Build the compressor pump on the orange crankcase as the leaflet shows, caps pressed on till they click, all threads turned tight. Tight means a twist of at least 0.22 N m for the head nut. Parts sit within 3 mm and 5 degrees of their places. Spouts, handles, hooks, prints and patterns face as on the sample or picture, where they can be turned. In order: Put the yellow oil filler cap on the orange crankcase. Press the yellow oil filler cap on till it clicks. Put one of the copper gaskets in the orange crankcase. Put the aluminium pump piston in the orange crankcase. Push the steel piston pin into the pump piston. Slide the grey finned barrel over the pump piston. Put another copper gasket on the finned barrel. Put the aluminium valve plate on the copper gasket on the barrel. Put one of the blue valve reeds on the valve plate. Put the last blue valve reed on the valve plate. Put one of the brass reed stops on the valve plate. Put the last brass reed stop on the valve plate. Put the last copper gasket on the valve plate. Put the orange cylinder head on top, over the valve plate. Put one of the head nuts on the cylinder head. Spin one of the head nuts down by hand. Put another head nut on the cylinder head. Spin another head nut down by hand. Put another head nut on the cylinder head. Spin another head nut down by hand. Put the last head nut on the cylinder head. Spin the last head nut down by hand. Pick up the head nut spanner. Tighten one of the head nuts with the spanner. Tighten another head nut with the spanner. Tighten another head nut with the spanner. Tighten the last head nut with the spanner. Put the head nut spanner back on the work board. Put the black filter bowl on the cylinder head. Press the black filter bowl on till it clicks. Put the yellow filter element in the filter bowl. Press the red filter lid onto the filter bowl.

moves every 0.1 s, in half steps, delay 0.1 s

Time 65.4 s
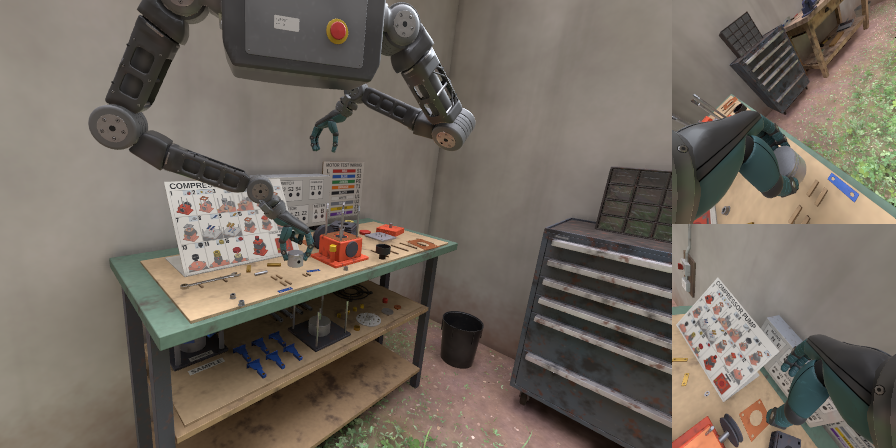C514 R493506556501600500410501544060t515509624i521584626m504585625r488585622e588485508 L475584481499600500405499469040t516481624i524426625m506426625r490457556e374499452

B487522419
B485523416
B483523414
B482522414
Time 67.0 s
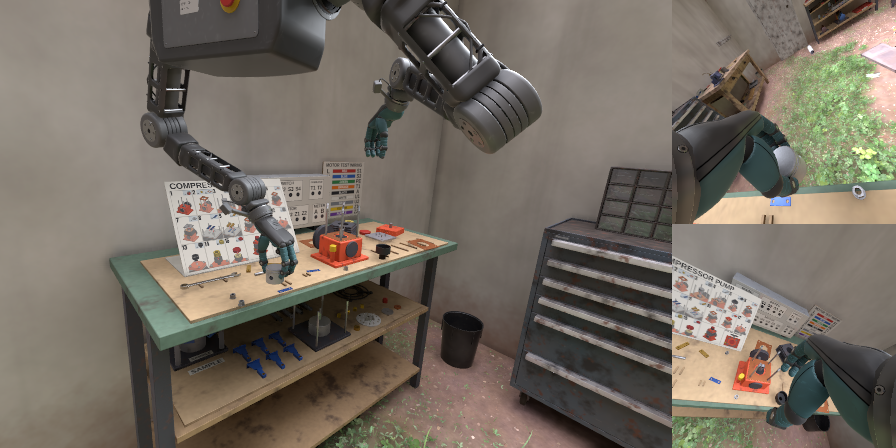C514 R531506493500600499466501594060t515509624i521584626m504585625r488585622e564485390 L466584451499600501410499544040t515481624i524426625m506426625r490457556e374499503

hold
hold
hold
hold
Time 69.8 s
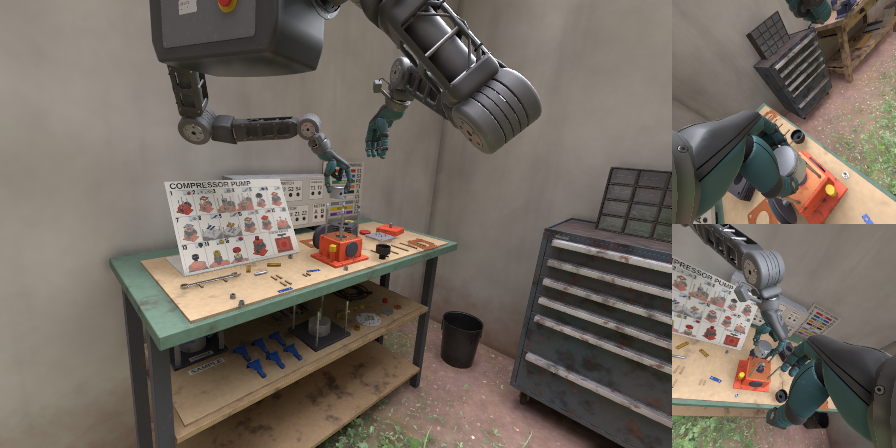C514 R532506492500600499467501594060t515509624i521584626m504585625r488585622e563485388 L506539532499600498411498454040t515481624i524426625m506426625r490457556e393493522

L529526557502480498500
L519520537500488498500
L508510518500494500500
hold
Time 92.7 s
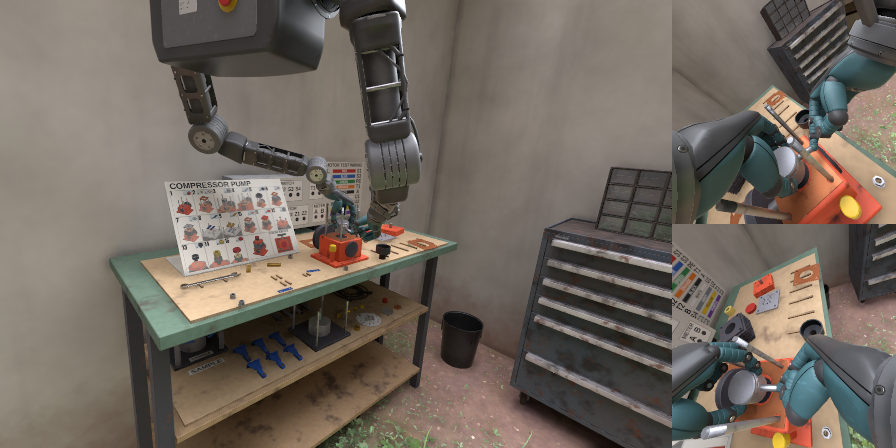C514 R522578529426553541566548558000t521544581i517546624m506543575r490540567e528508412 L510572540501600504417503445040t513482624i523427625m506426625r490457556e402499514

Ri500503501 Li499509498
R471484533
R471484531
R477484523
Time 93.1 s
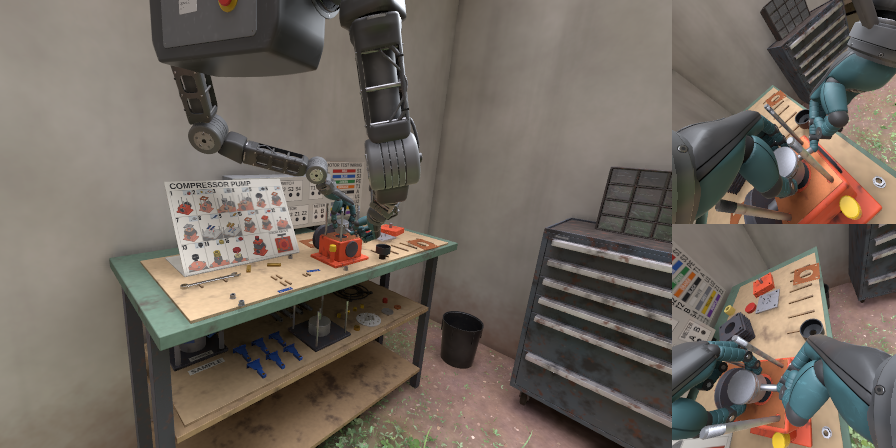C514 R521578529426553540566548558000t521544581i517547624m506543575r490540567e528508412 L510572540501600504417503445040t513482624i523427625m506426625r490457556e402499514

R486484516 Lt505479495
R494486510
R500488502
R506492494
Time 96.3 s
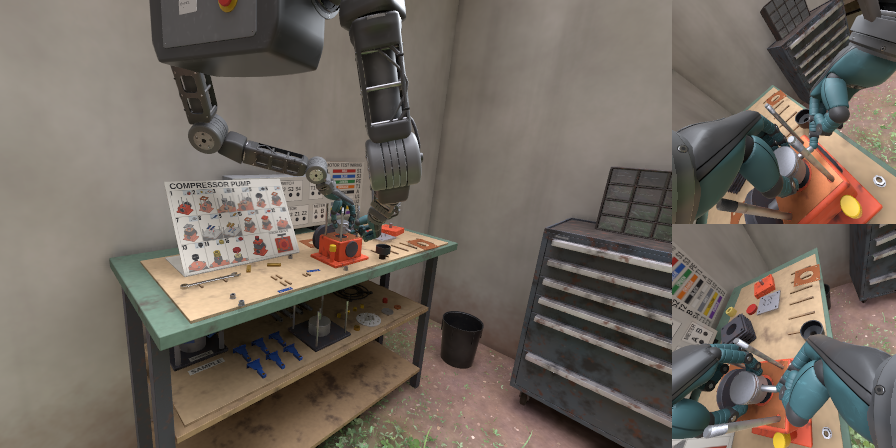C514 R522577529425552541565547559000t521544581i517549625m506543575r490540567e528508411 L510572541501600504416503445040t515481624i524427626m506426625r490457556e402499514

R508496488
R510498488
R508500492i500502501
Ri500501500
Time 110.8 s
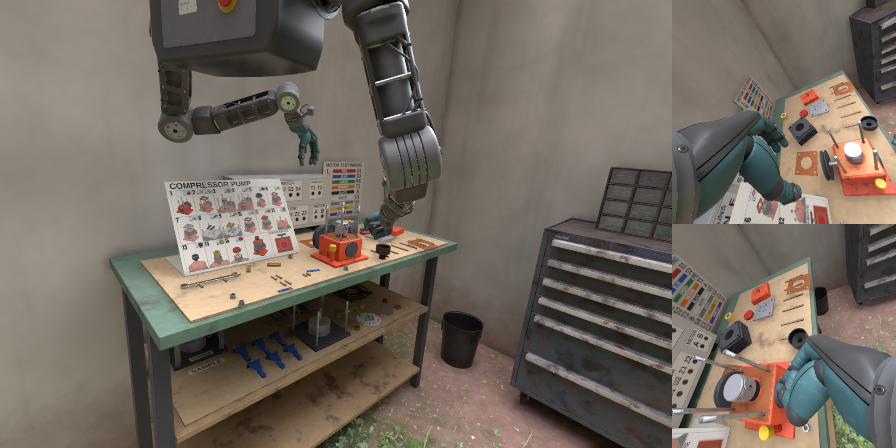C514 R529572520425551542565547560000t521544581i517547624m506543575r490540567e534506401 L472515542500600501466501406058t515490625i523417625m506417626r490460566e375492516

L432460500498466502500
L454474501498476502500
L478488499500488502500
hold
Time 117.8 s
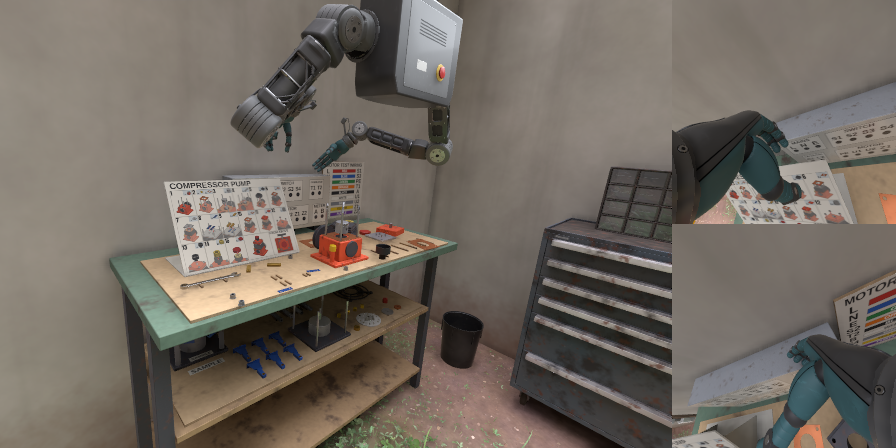C514 R484521623440551438459547578096t515479618i521614619m504615620r487616616e609502603 L446509562499600500591500459058t515490625i523417625m506417626r490460566e450491468

hold
R506502498504496496500
R516506498510490492500
R528512497518480488500
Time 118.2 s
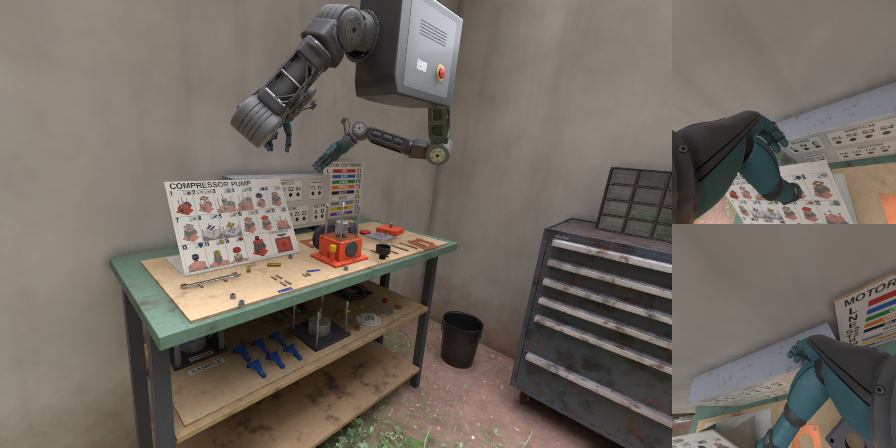C514 R485522622442553438458546578096t515479618i521614619m504615620r487616616e609502604 L446509562499600500591500459058t515490625i523417625m506417626r490460566e450491468

R540518493526472483500
R546522489533466479500
R548528489533464479500
R542540487530466483500
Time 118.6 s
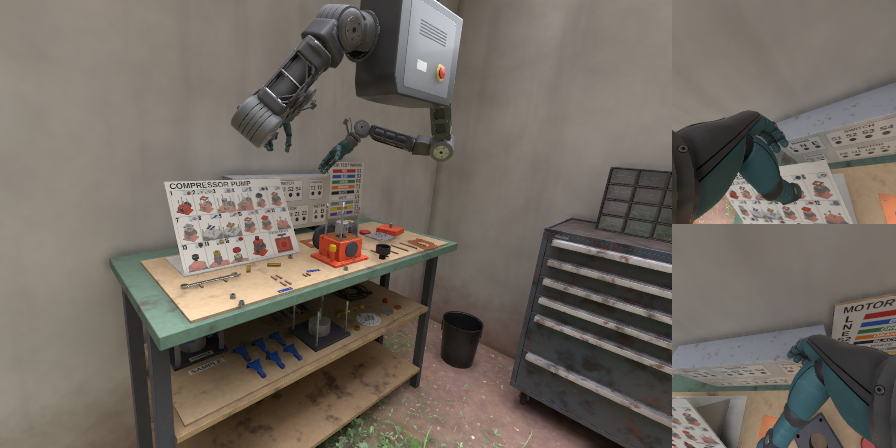C514 R496527621466573441446536576096t515479618i521614619m504615620r487616616e614496612 L446509562499600500591500459058t515490625i523417625m506417626r490460566e450491468

R538552485530470489500
R530564483530470493500
R526570483530470495500
R522574483530470497500
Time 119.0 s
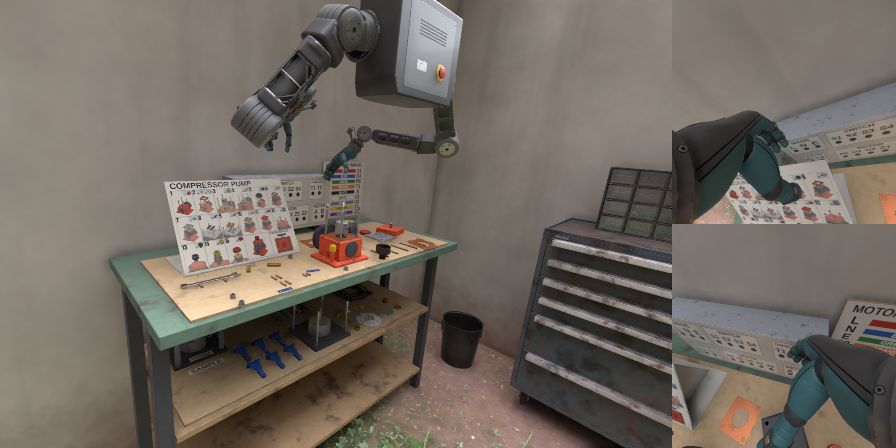C514 R503539618483586453432524569096t515479618i521614619m504615620r487616616e619493613 L446509562500600500591500459058t515490625i523417625m506417626r490460566e450491468

R525574481528472499500
R525574479528472499500
R525572481530472499500
R525574481530470497500
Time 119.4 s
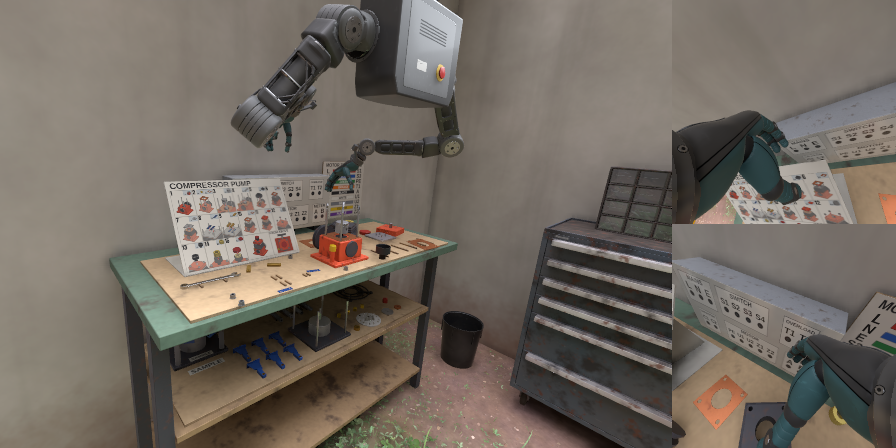C514 R508555615492595469419512558096t515479618i521614619m504615620r487616616e622493611 L446509562499600500591500459058t515490625i523417625m506417626r490460566e450491468

R525574481530470497500
R525574481528472499500
R527574479528472499500
R524566483526476499500
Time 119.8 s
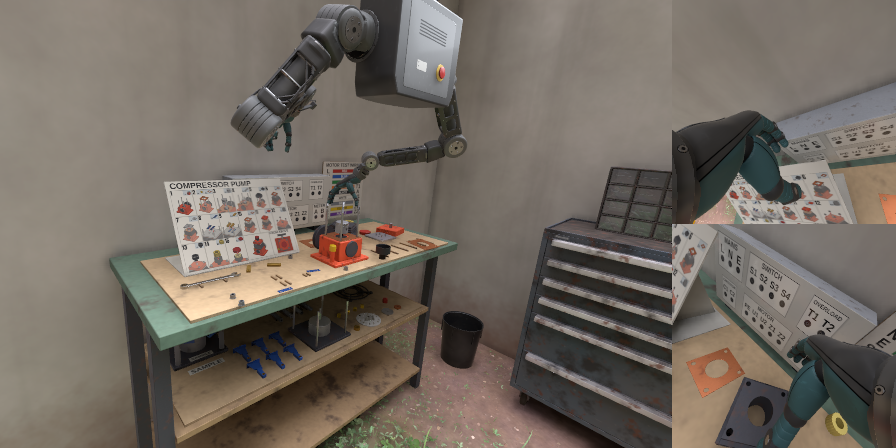C514 R514570612499599488409504541096t515479618i521614619m504615620r487616616e623493608 L446509562499600500591500459058t515490625i523417625m506417626r490460566e450491468

R518556486522480499500
R512540490514486498500
R508524494508490498500
R502510498504496500500
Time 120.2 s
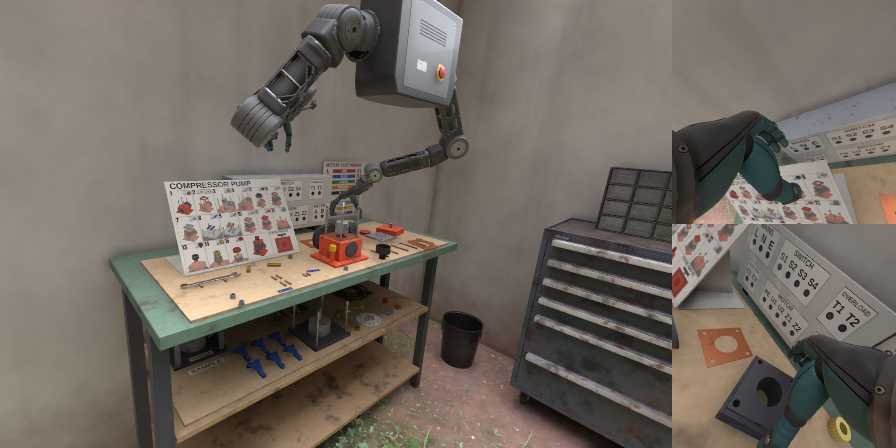C514 R517579610501600499405501531096t515479618i521614619m504615620r487616616e623495605 L446509562499600500591500459058t515490625i523417625m506417626r490460566e450491468

hold
R500500500500500500500
hold
R500502500
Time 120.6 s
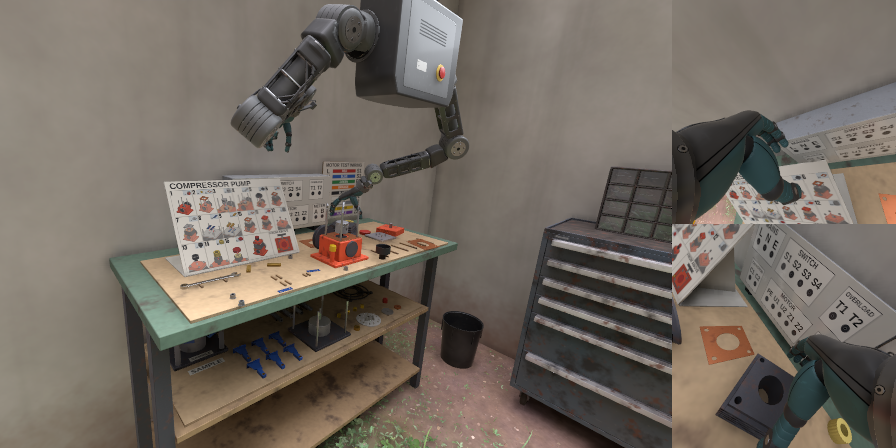C514 R517580610501600500405500530096t515479618i521614619m504615620r487616616e623495605 L446509562499600500591500459058t515490625i523417625m506417626r490460566e450491468

R494514494
R490528488
R490538486
R494540492
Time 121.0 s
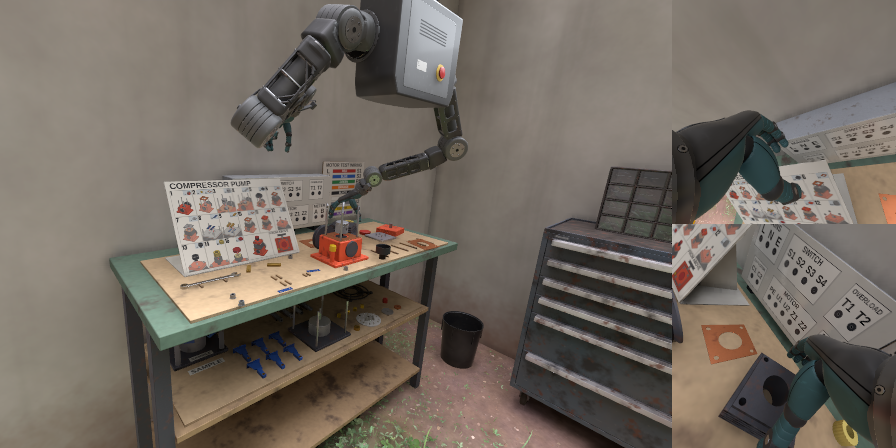C514 R516583608501600500405501530096t515479618i521614619m504615620r487616616e622496603 L446509562499600500591500459058t515490625i523417625m506417626r490460566e450491468

R498540496
R498538498
R500536500
R500534500
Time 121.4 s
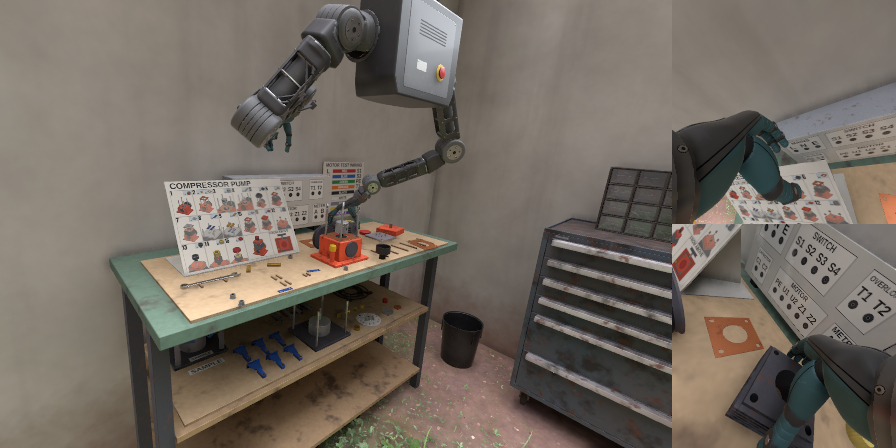C514 R515591607501600500405501530096t515479618i521614619m504615620r487616616e618499600 L446509562499600500591500459058t515490625i523417625m506417626r490460566e450491468

R500522500
hold
hold
hold
R502500500t500504502i500499500m500495503r500495503
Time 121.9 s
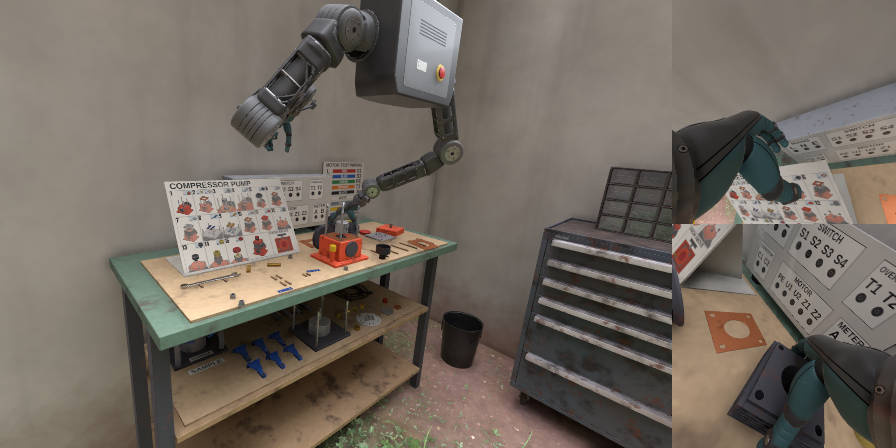C514 R515595607501600500405500530096t515479618i521616618m504615620r487616616e616501599 L446509562499600500591500459058t515490625i523417625m506417626r490460566e450491468

hold
Ri500500501m500494503r500495503
Ri500501500m500494503r500496503
Rt500503502m500499500r500495503
Ri500500499r500501500
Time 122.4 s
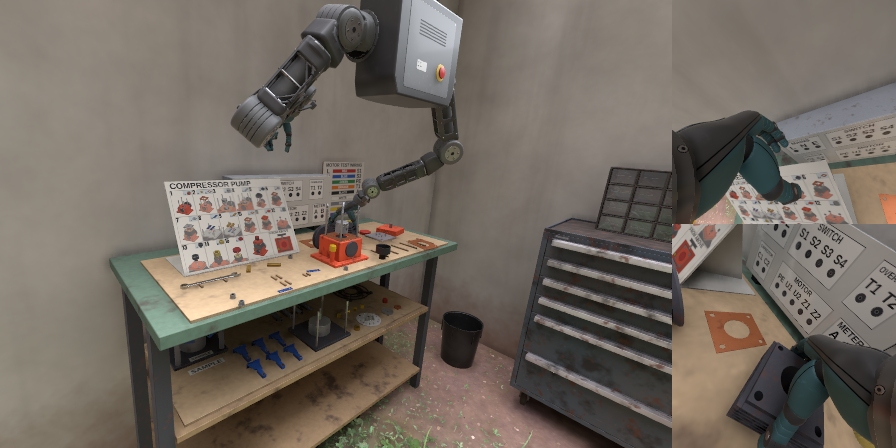C514 R515595607500600500405500530096t515483620i521616618m504609624r487610620e616501599 L446509562499600500591500459058t515490625i523417625m506417626r490460566e450491468

Rt500508502i500493503m500496501r500497501
Rt500532505i499480507m500487503r500493502
Rt501553500i499469507m500479502r500489503
Rt502558497i499467506m500477501r501488503
Rt501558497m500477501
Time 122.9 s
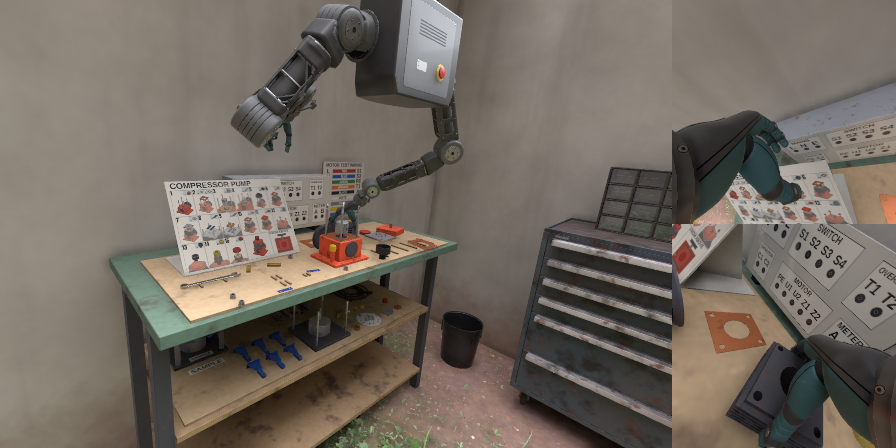C514 R515595607500600500404500530096t516488622i521610621m504608625r487609621e616500599 L446509562499600500591500459058t515490625i523417625m506417626r490460566e450491468

hold
R500498500
R500490500
R500476500e508492510
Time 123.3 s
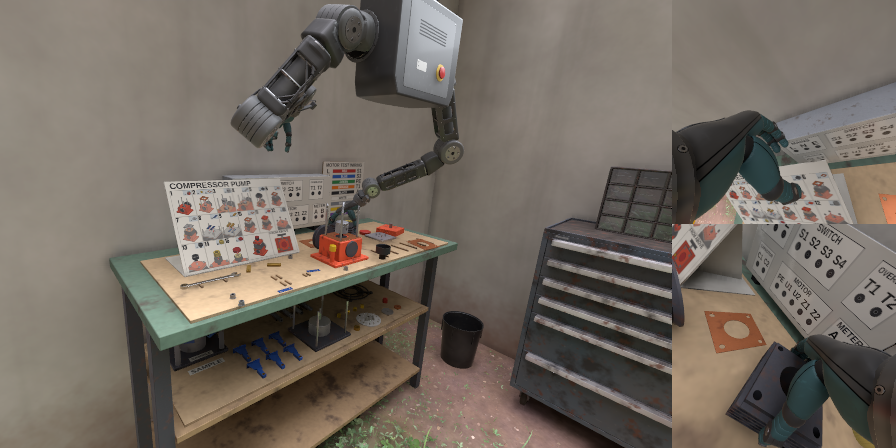C514 R516594607501600500405501530096t517489622i520609621m504608625r487608621e617500599 L446509562499600500591500459058t515490625i523417625m506417626r490460566e450491468

R498458500e516488514
R494442502t498557496m501476501r501488503e520484517
R494430504
R498440502t496556496i501468506m501474501
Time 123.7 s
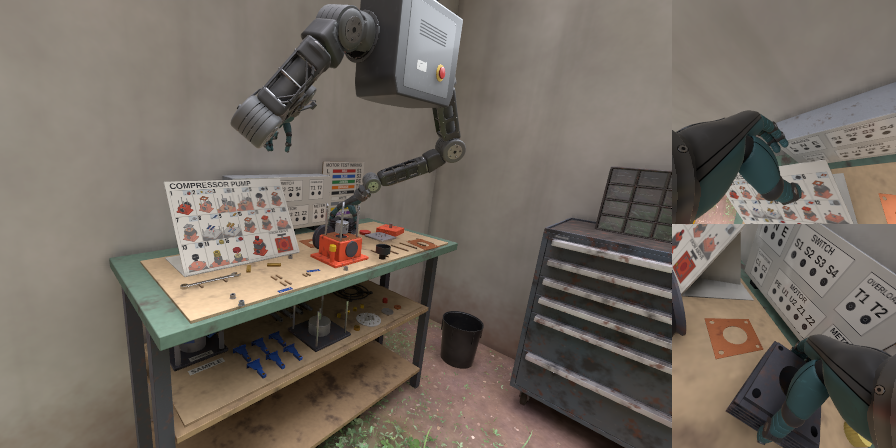C514 R516588607501600500405501530096t518490623i520611620m503609625r487609621e619499601 L446509562499600500591500459058t515490625i523417625m506417626r490460566e450491468

R498458502
R498478502t495555495r502486503
R498486500
R498490502
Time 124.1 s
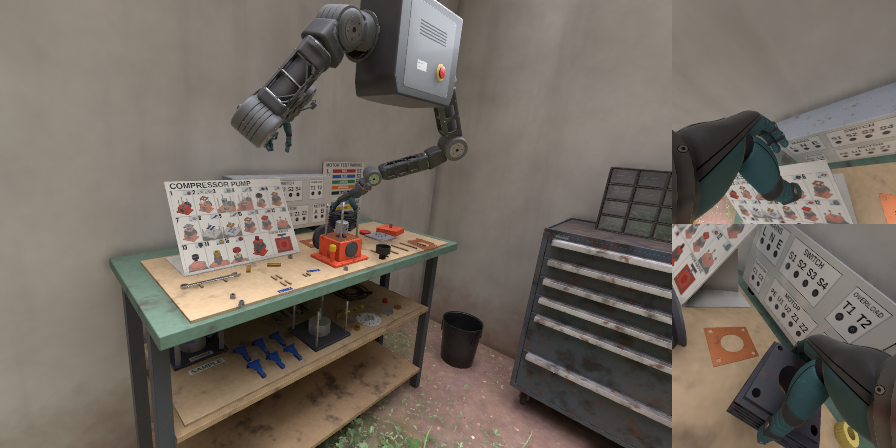C514 R516581607501600500405501530096t518490623i521611620m503610625r487610620e621496603 L446509562500600500591500459058t515490625i523417625m506417626r490460566e450491468

Rt494554495m502472501
hold
R498486498502498500500
R498476492502496500500
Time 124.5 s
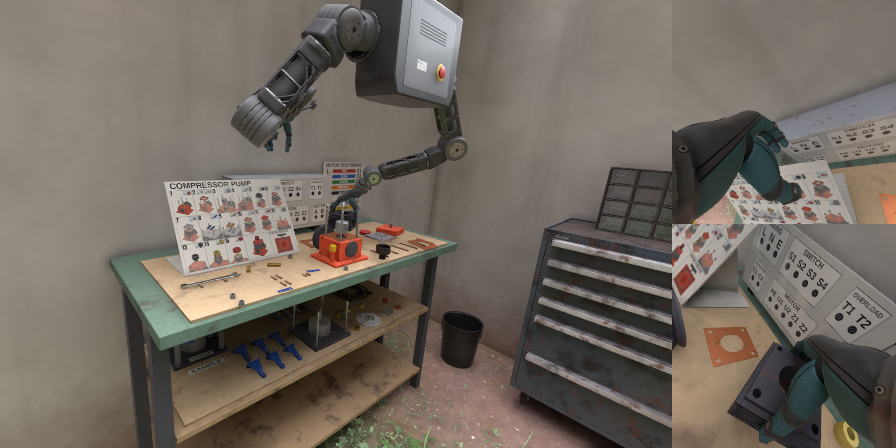C514 R516581607501600500404501529096t516491623i521612620m504611625r488611620e621496603 L446509562499600500591500459058t515490625i523417625m506417626r490460566e450491468

R499458480500490500500
R501440466500484500500
R499424456500478500500
R499418452500476500500t495553496r501484504
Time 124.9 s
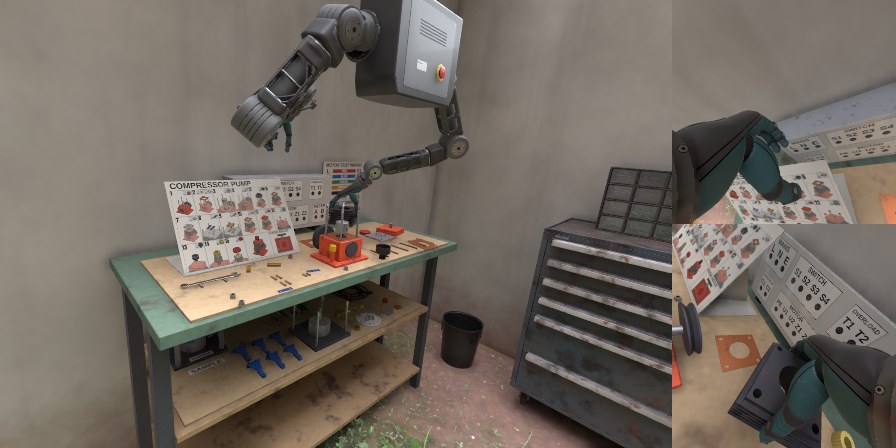C514 R516573602501600500402501522096t516491623i521612620m504611625r488611620e623495606 L446509562500600500591500459058t515490625i523417625m506417626r490460566e450491468

R497414450500476500500
R499412448500474500500
R497414446500474502500
R497416446500474502500i500468506r500483504
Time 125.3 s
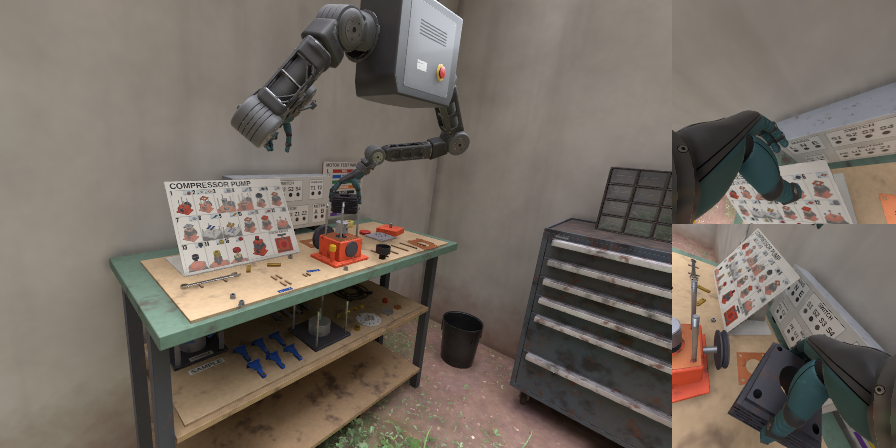C514 R515558592502600500400502504096t515491623i521611620m504611625r488611620e625491611 L446509562500600500591500459058t515490625i523417625m506417626r490460566e450491468

R495416444498474500500
R495416444498474500500
R496418442498472500500
R496424436498470502500
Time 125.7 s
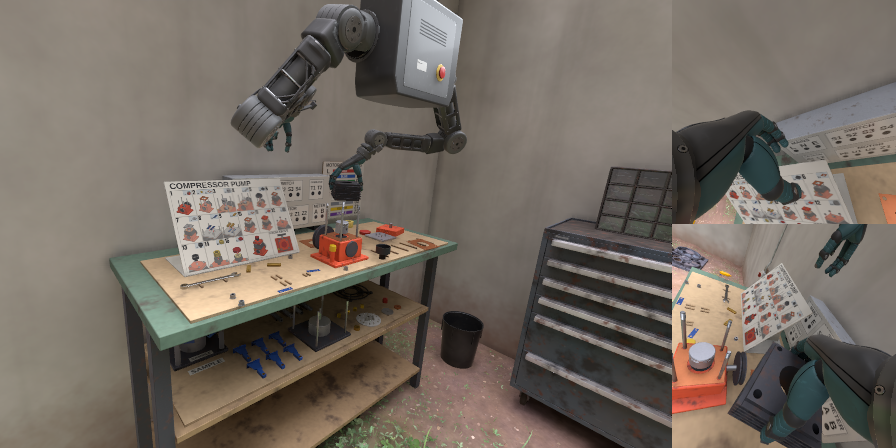C514 R515541579502600499401502483096t515491623i521612620m504611625r488611620e622490616 L446509562500600500591500459058t515490625i523417625m506417626r490460566e450491468

R494438428500468502500
R494458420500464500500
R494478412498460500500t497552496m502471501r500482504
R494492410498458500500
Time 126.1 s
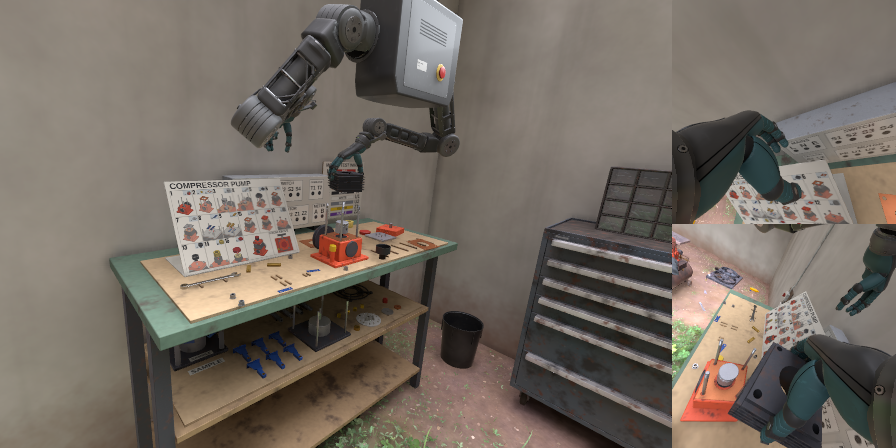C514 R514533565502600499407502463096t515491623i521612620m504611625r488611620e616493616 L446509562499600500591500459058t515490625i523417625m506417626r490460566e450491468

R496506410498458500500
R496518412498460500500
R496522426498466500500
R495518446498474500500
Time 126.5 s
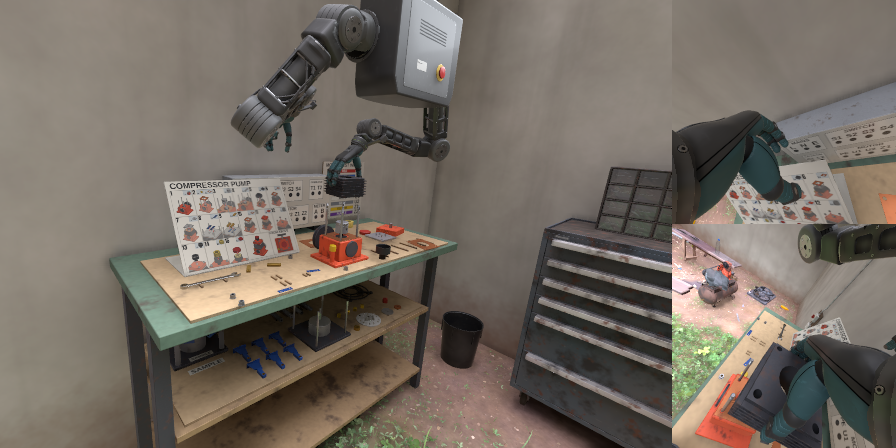C514 R513537545503600499424502435096t515491623i521612620m504611625r488611620e603500611 L446509562499600500591500459058t515490625i523417625m506417626r490460566e450491468

R497510470498484502500
Rt497551496m501470501r500481504
hold
hold
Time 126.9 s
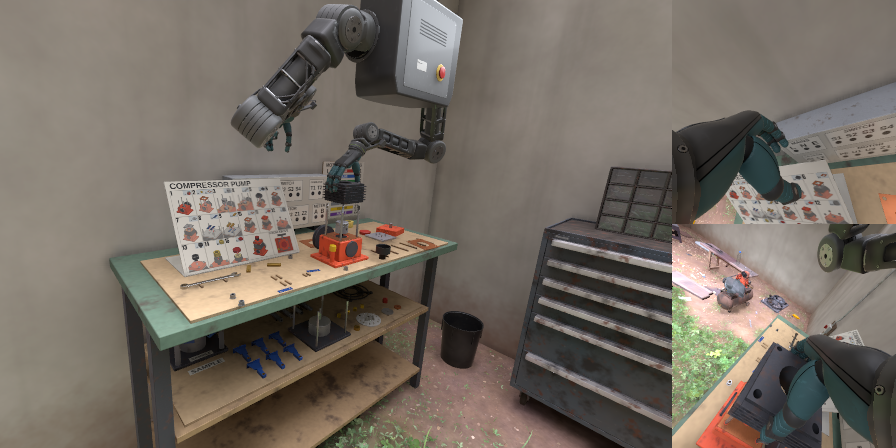C514 R513540541503600498428501430096t515491623i521611620m504611625r488611620e601501610 L446509562499600500591500459058t515490625i523417625m506417626r490460566e450491468

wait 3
R498490500
hold
Rt497550497i499469506r500480504
R498492500
hold
hold
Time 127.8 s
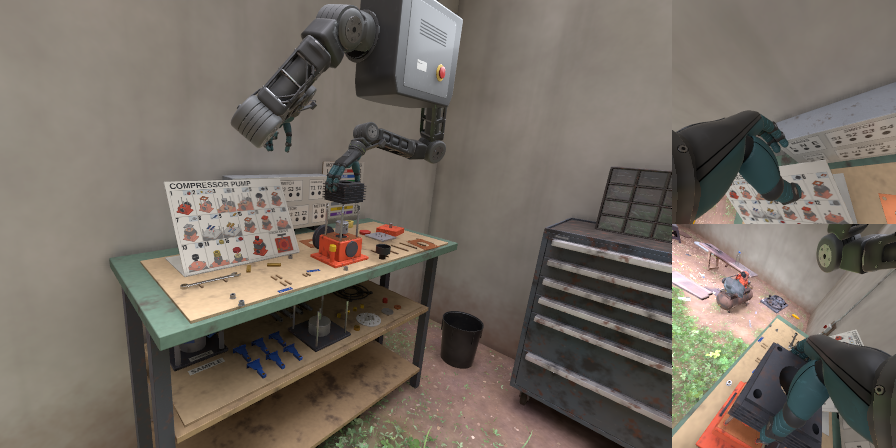C514 R512540541503600498428501430096t515491623i521612620m504610625r487611620e601501610 L446509562499600500591500459058t515490625i523417625m506417626r490460566e450491468

R500496500500502502500
R500500500498504502500
R500504500
R498502500
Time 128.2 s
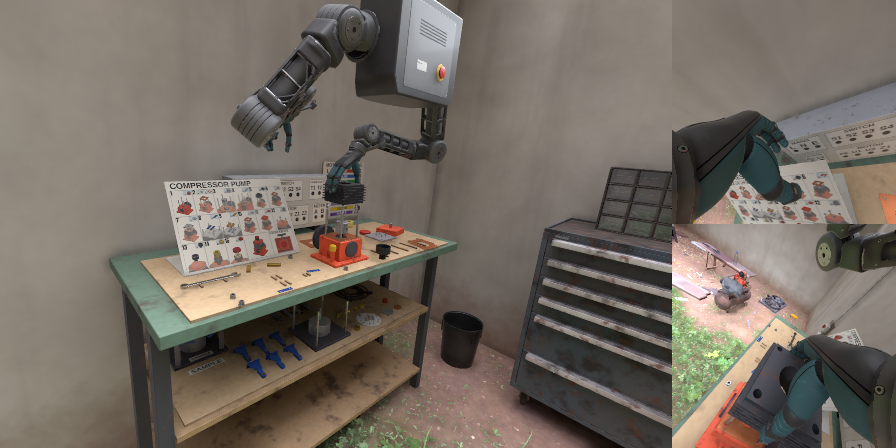C514 R512541541502600497427500431096t515491623i521612620m504610625r487611620e602501610 L446509562500600500591500459058t515490625i523417625m506417626r490460566e450491468

R498500500
R500500500
R500500500m502470501r501479505
R500500500
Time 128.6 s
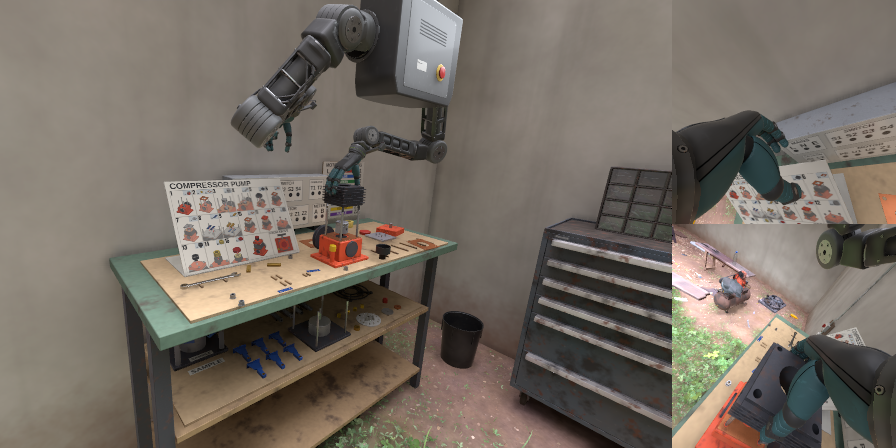C514 R512543541502600497427500432096t515491623i521611620m504610625r487611620e602501609 L446509562500600500591500459058t515490625i523417625m506417626r490460566e450491468

R498502500
R500504500r501478505
R500502500
hold
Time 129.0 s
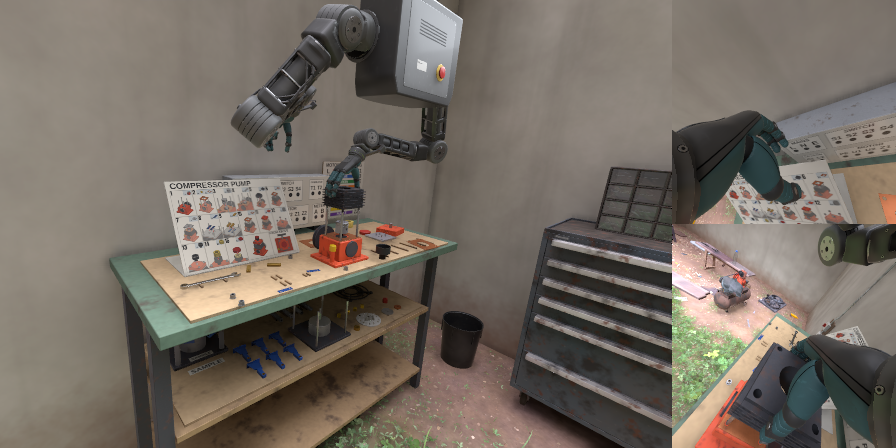C514 R512545541503600497427500432096t516491623i520611620m504610625r487610620e602501609 L446509562499600500591500459058t515490625i523417625m506417626r490460566e450491468

Rm502469501r501476505
hold
R498492500
R498504500
R500518500
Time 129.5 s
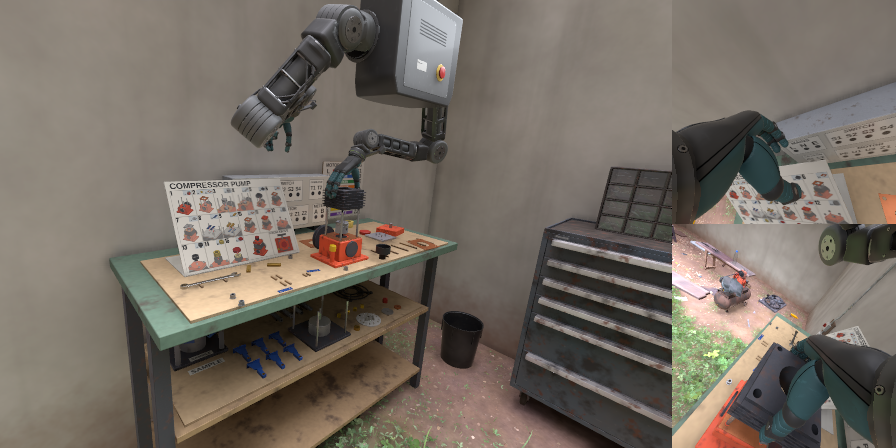C514 R512546541502600497427500432096t516491623i520611620m504610625r487610621e602501609 L446509562500600500591500459058t515490625i523417625m506417626r490460566e450491468

R500528500
R500528502
R500526500
R500526500
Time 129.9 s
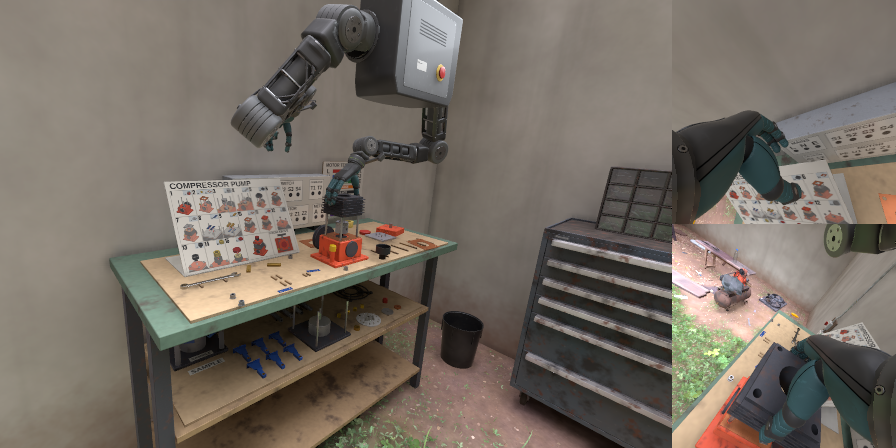C514 R512552541502600497427500431096t516491623i520611620m504610625r487610621e603501608 L446509562499600500591500459058t515490625i523417625m506417626r490460566e450491468

R500528500
R500526502
R500522500
R500518502
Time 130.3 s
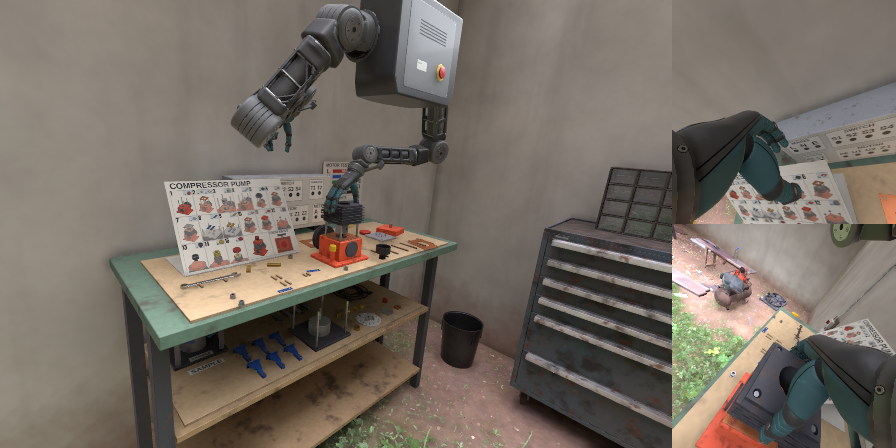C514 R512559541502600497427500431096t516491623i520611620m504610625r487610621e603501608 L446509562499600500591500459058t515490625i523417625m506417626r490460566e450491468

R500516502
R502518502
R502514502
hold
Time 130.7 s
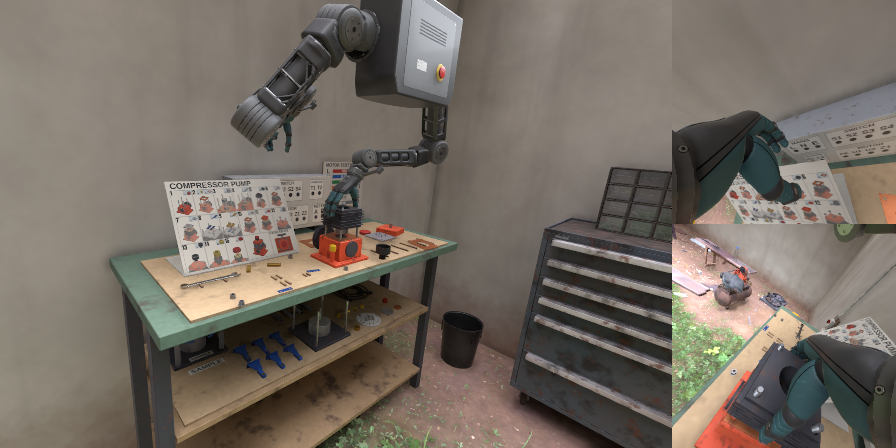C514 R512563541502600497427499431096t516491623i520611620m504610625r487610621e603502607 L446509562499600500591500459058t515490625i523417625m506417626r490460566e450491468

R500504502
Rt495550497i501470506
hold
hold
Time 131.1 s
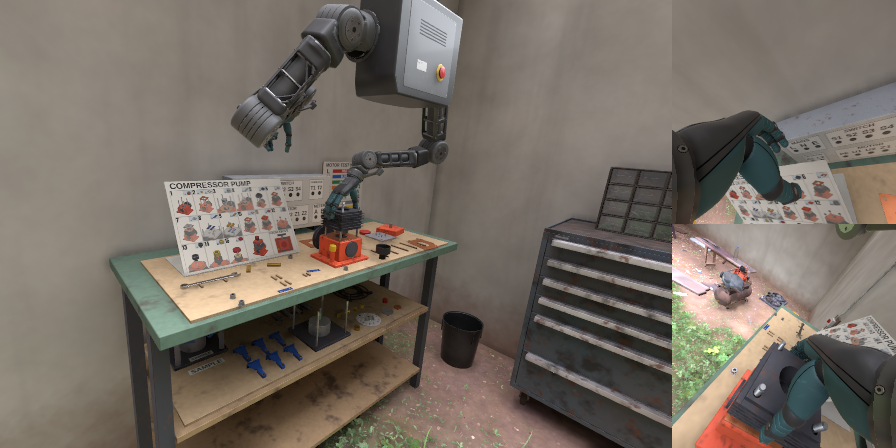C514 R512564541502600497427499431096t516491623i521611620m504610625r487610621e603502607 L446509562499600500591500459058t515490625i523417625m506417626r490460566e450491468

R500510502
R500524502
R502532500
R500530500
R500526500
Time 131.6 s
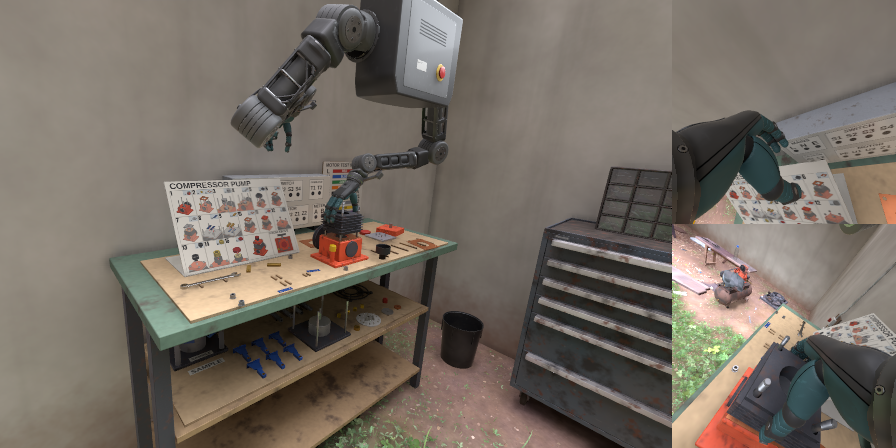C514 R513569541502600497427500431096t516491623i521611620m504610625r487610621e602502606 L446509562499600500591500459058t515490625i523417625m506417626r490460566e450491468

R500520502
R500510502
hold
R500502502
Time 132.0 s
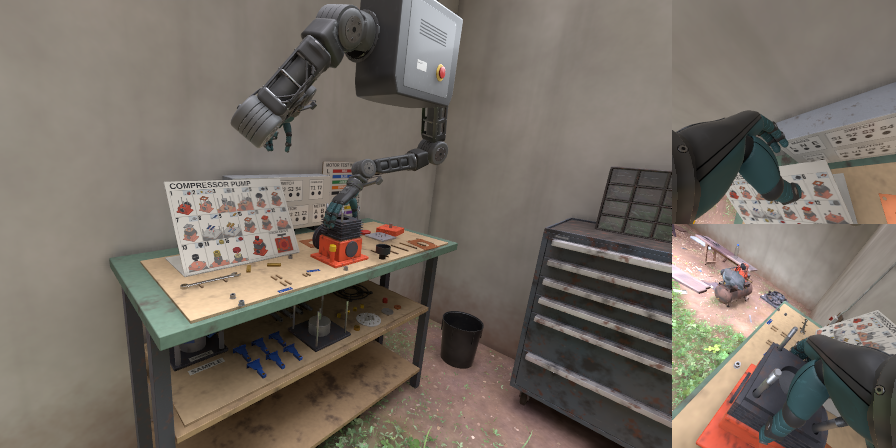C514 R513572541502600497427500431096t516491623i521611620m504610625r488610621e602503606 L446509562499600500591500459058t515490625i523417625m506417626r490460566e450491468

hold
R500504502t495540500i500478505m502476501r500483504
Rt498513502i500493502m501492501r500494502
Rt500499500i500501500m500501500r500501500
Rt500497499i500503498m500503498r500503498
Rt499496499i500504497m500504497r500504497
Rt499488494i500511492m500508493r500508494
Rt498488493i500511492m500505495r500505496
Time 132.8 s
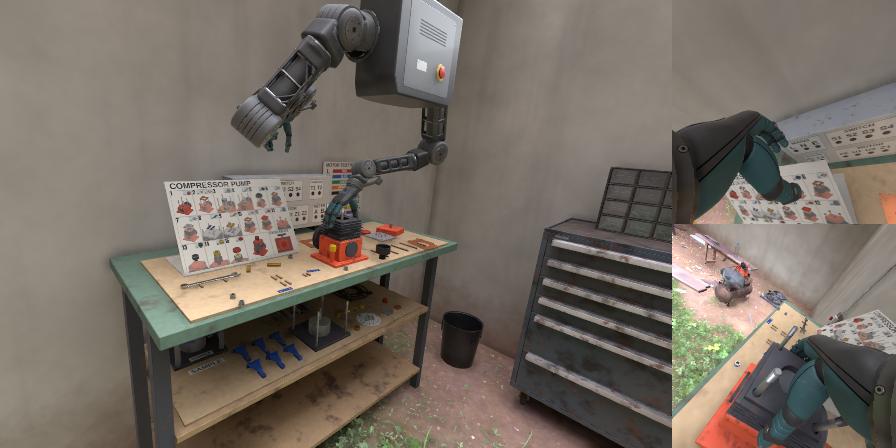C514 R513573541502600497427500431096t516485622i521617617m504615622r488615618e602503606 L446509562499600500591500459058t515490625i523417625m506417626r490460566e450491468

Rt499493495i500504497m500500498r500500499
Rt502500499i500496503m500497501
Rt502502501i500492506
Ri500492506r500499501
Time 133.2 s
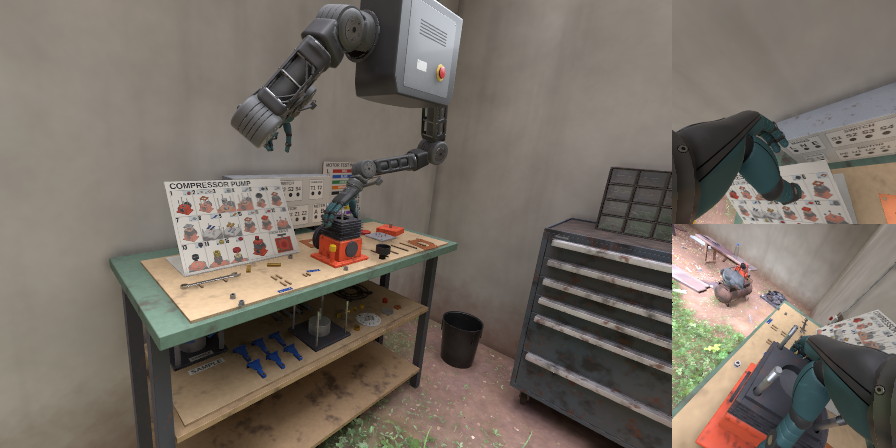C514 R513573541502600497427500431096t516476616i521623613m504617619r488617615e602503606 L446509562499600500591500459058t515490625i523417625m506417626r490460566e450491468

Rt500501501
hold
hold
R500498500i500498501
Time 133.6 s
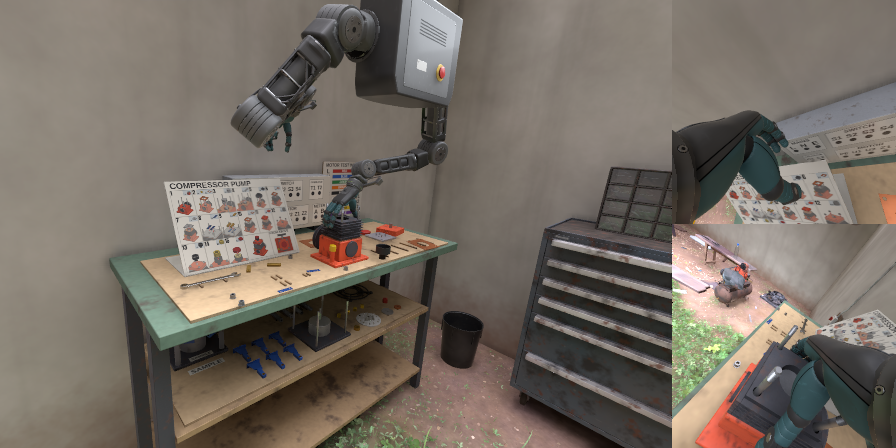C514 R513573541502600497427499431096t517478618i521616618m504616620r488616616e602503606 L446509562499600500591500459058t515490625i523417625m506417626r490460566e450491468

R500486500
R500472500
R500452500t498500500i499499501
R500438500
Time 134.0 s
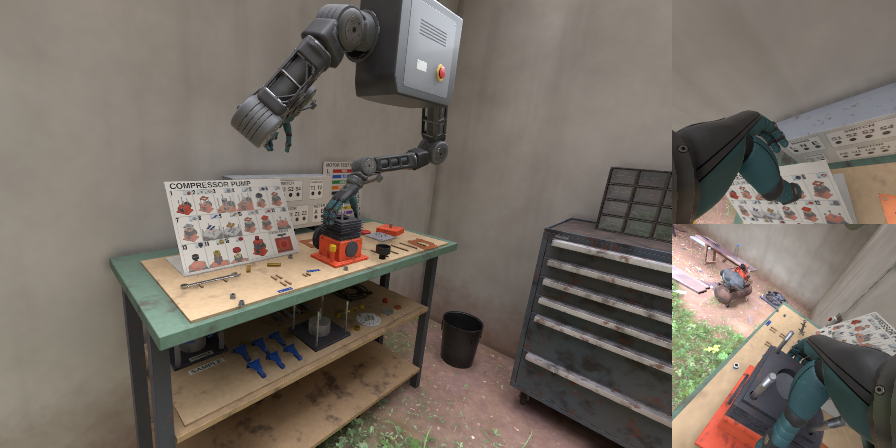C514 R513569541502600497427500431096t517478618i521614619m504616620r488616616e602502606 L446509562499600500591500459058t515490625i523417625m506417626r490460566e450491468

R500428500
R500426500500500498500
R500434500i501501500
R500444500
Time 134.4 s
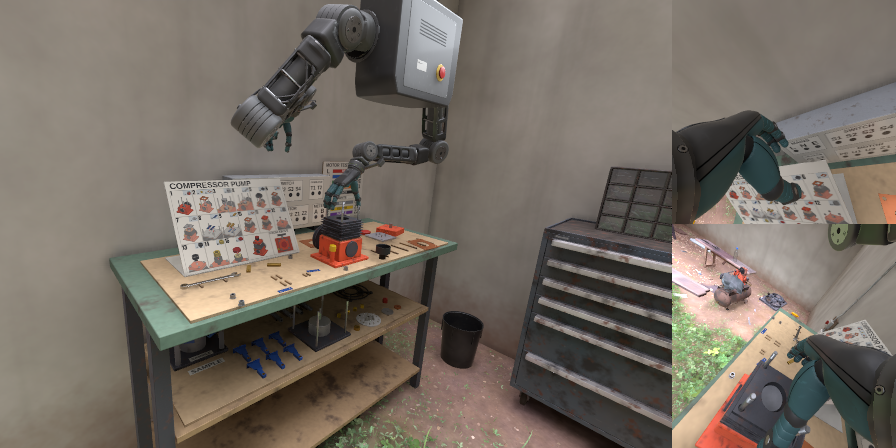C514 R512554541502600497427500432096t515478618i520614619m504616620r488616616e603501608 L446509562500600500591500459058t515490625i523417625m506417626r490460566e450491468

R500462498
R500476498
hold
R500496500
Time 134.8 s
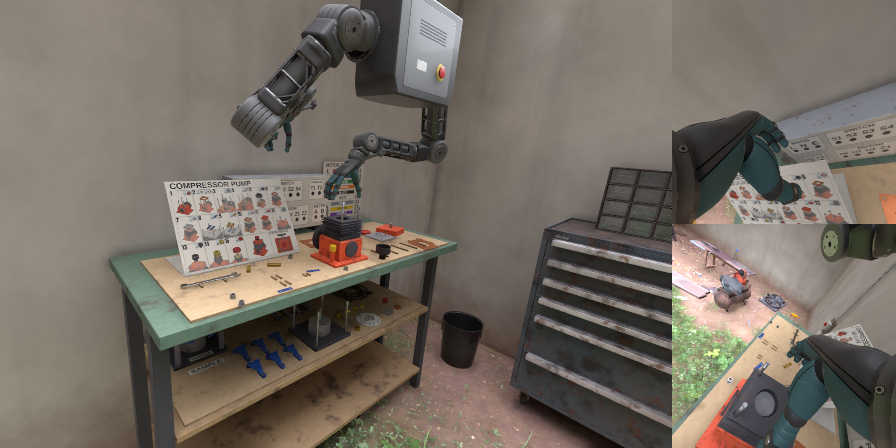C514 R512547541503600497427500432096t515478618i521615619m504616620r488616616e602501609 L446509562499600500591500459058t515490625i523417625m506417626r490460566e450491468

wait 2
Ri499499500m500499501
Rt500502501i498497501m500481502r500492502
Rt500505503i496494503m500452492r500459501
Rt500508505i495492504m501435466r501433479
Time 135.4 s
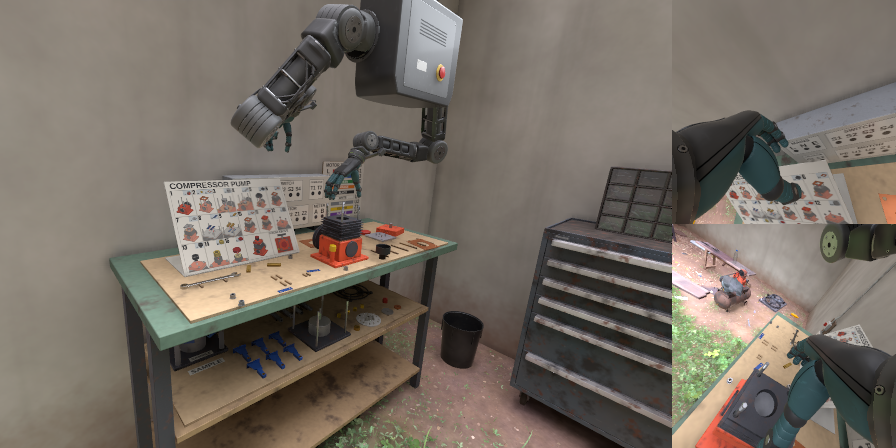C514 R512547541503600497427500432096t515479618i520613620m504603622r488610618e602501609 L446509562499600500591500459058t515490625i523417625m506417626r490460566e450491468

Rt500508504m502453458r502439453
Rm502478464r501467451
hold
Rr501499490
